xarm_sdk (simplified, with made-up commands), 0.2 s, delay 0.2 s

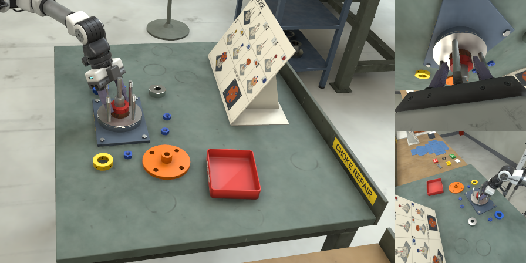R 667 -115 63, 23 -36 -90, 84 54 0, 59. Base. Camera 327 -1217 896, 38 68 -62, 90 -42 10
arm.set_servo_cartesian([666.9, -114.6, 63.4, -179.7, 25.2, 123.0])
arm.set_gripper_position(455)
base.move(0.0, 0.0, 0.0)

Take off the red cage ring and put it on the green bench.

arm.set_servo_cartesian([666.9, -114.6, 63.8, -180.0, 25.2, 122.9])
arm.set_gripper_position(146)
